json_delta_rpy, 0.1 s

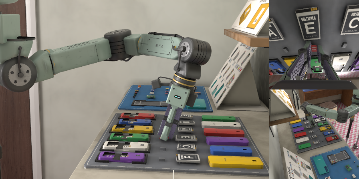R 680 -129 31, -28 8 -96, -26 -97 0, 15. Base. Camera 551 -1239 369, 3 98 -19, 100 -3 1

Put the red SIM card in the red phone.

{"arm": {"position": {"x": -0.1, "y": -0.1, "z": 5.0}, "grip": 0.10}}
